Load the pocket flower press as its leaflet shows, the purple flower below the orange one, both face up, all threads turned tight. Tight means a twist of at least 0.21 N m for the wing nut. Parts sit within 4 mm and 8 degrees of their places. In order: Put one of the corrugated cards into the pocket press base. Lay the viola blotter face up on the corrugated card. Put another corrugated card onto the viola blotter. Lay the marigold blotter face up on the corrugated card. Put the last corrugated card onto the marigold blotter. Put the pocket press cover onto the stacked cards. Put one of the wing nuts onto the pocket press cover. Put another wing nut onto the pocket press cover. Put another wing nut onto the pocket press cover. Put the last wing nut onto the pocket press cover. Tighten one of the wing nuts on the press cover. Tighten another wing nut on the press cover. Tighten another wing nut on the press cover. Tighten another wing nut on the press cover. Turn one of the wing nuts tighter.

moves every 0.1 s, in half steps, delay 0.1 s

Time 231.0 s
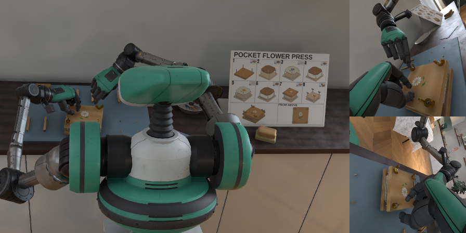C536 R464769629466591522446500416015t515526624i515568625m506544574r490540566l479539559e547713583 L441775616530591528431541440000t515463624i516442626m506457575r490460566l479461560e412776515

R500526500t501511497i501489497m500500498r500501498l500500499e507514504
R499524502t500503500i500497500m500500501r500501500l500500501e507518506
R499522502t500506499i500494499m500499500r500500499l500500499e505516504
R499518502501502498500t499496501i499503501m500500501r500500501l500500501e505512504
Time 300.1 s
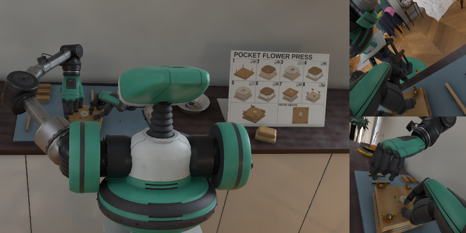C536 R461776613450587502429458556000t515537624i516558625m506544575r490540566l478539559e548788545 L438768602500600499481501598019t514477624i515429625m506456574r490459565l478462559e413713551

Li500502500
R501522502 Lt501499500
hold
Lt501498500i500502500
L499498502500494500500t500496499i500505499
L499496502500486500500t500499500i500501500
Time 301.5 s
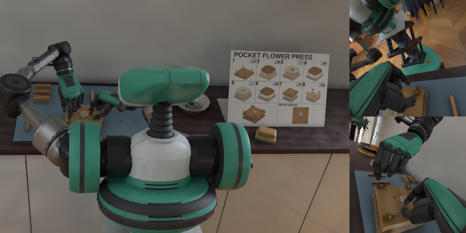C536 R461776613450587502429458556000t515537624i516558625m506544575r490540566l478539559e548788545 L438768603500600499441501581015t515474624i516432625m506456574r490460566l478462559e408714547

L499504502500462500500
Rt493478502 L499502502501464498500e482496474
L499502502502464499500
L499502502502462501500
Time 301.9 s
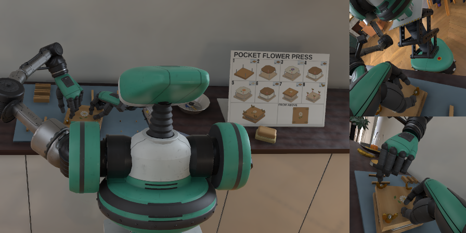C536 R461776613451587502429458556000t515537624i516558625m506544575r490540566l478539559e548788545 L438768603500600499419501558015t515474624i516432625m506456574r490460566l478462559e403714540

L499502502500462500500
L499500502500464500500
Rt494478503 L499502502500464500500
L499502502500462500500
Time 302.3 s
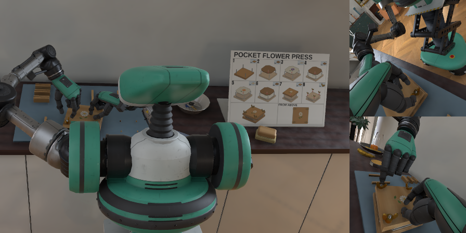C536 R461776613450587502429458556000t515537623i516558625m506544575r490540566l478539559e548788545 L438768603500600499406500533015t515474624i516432625m506456574r490460566l478462559e399715534

L499502502500462500500e483498464
L499502502502464501500
L499502502502464501500
L500502500501464498500
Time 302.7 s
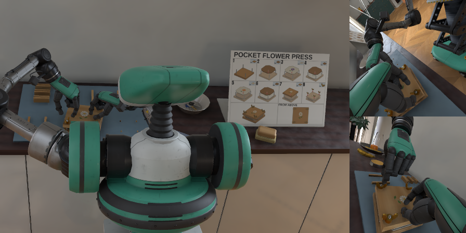C536 R461776613450587502429458556000t515537624i516558625m506544575r490540566l478539559e548788545 L438768603500600499400500506015t515474624i516432625m506456574r490460566l478462559e396716527

L499500502501462498500
L499502502500462500500
L499502502500464500500
L499502502500466500500
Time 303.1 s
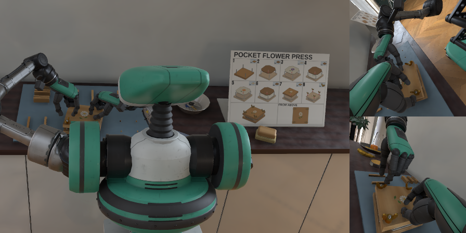C536 R461776613450587502429458556000t515537624i516558625m506544575r490540566l478539559e548788545 L438768603500600499402500481015t515474624i516432625m506456574r490460566l478462559e394717522

L499500502500478500500
hold
hold
hold
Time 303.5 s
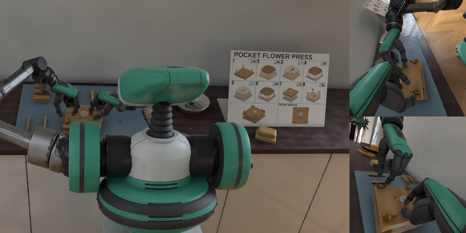C536 R461776613450587502429458556000t515537624i516558625m506544575r490540566l478539559e548788545 L438768603501600499406500465015t515474624i516432625m506456574r490460566l478462559e392717518

L499502502500484500500e495492486
L499502502500468500500
Rt493479503 L499500502502464501500
L499502502502464501500
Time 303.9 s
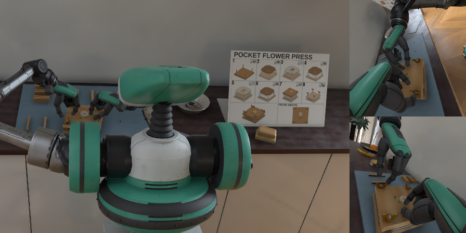C536 R461776613450587502429458556000t515537624i516558625m506544575r490540566l478539559e548788545 L438768603501600499413500451015t515474624i516432625m506456574r490460566l478462559e392717515

L501502502500462500500
L501502502500462500500
L499500502499464502500
L499500502499464502500
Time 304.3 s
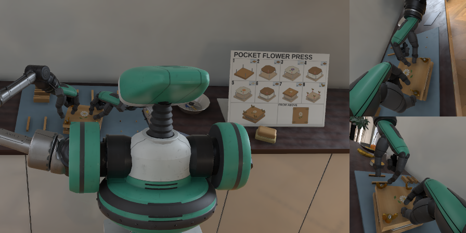C536 R461776613450587502429458556000t515537624i516558625m506544575r490540566l478539559e548788545 L438768603501600500429500429015t515474624i516432625m506456574r490460566l478462559e391718510

L499502502500462500500
L499502504500462500500
L499500502500462500500
L499500502502462501500
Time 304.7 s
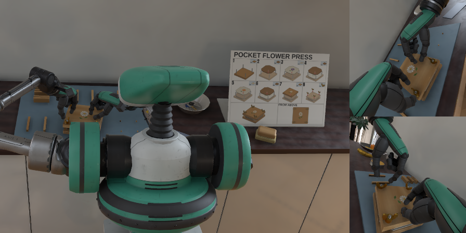C536 R461776613450587502429458556000t515537624i516558625m506544575r490540566l478539559e548788545 L438768603500600499452499412015t515474624i516432625m506456574r490460566l478462559e390719507

L499502502502464501500
L499502504500464500500
L501502504500462500500
L501502502499462502500
